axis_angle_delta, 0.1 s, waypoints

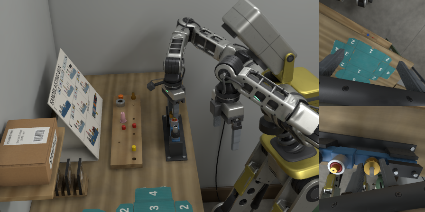R 328 -240 100, 0 0 -100, 9 -100 0, 32. L 350 270 355, 0 0 -100, 0 100 0, 110. Camera 891 1368 1244, -25 -80 -55, -95 32 -3

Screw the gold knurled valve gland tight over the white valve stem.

right position: -0.1 0.0 -0.1; rotation: 0.00 0.00 -1.00 55.6; gripper: 2.0
left position: 0.0 -0.1 -0.1
